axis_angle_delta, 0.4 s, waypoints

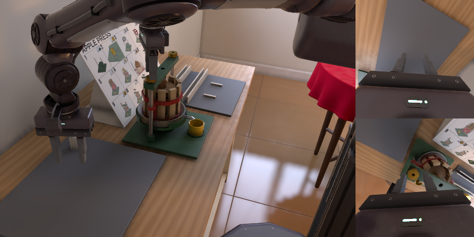R 493 59 254, 0 0 -100, 63 -78 0, 42. L 533 375 164, 0 0 -100, 91 42 0, 42. Base. Camera 99 827 663, 31 -78 -55, -92 -40 5

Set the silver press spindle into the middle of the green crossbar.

right position: 3.6 -6.3 1.8; rotation: -0.07 -0.08 0.99 0.7
left position: 0.0 0.0 0.0; rotation: 0.94 0.28 -0.19 0.1
base: 0.0 0.0 0.0
